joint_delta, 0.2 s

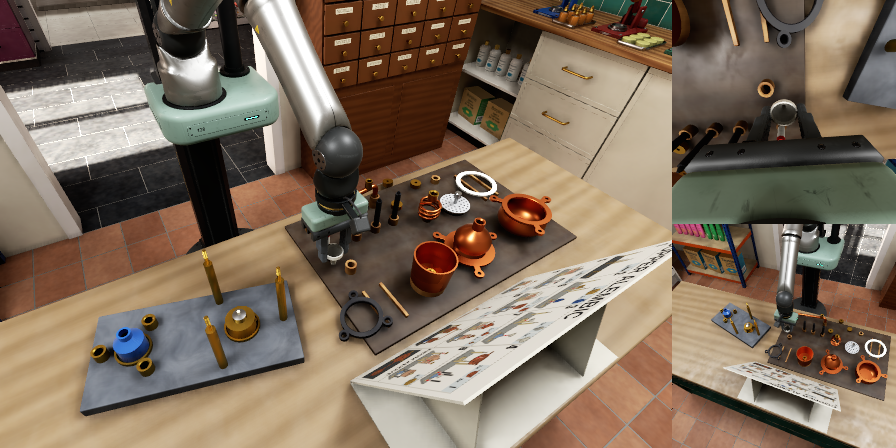R joints -7 52 1 83 -1 46 9, 641 81 51, 0 0 -100, 0 -100 0, 37. Torso joints 583. Base. Camera 1053 -181 588, -61 39 -69, 51 86 4

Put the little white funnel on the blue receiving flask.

R501466501501501532499490
